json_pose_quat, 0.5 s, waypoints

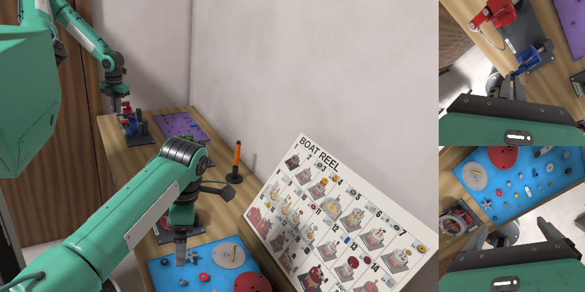R 518 -256 998, 0 0 -100, 0 -100 0, 110. L 214 514 944, 0 0 -100, 91 -40 0, 8. Base. Camera 530 -764 1536, 9 86 -50, 100 -6 8
{"right": {"position": [0.518, -0.256, 0.998], "rotation": [0.000, -1.000, 0.000, 0.001], "gripper": 0.110}, "left": {"position": [0.214, 0.514, 0.944], "rotation": [0.000, 0.838, 0.546, 0.001], "gripper": 0.008}, "base": [0.000, 0.000, 0.000]}

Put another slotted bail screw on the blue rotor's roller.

{"right": {"rotation": [0.001, -1.000, 0.000, 0.001]}, "left": {"position": [0.214, 0.514, 0.940], "gripper": 0.000}}
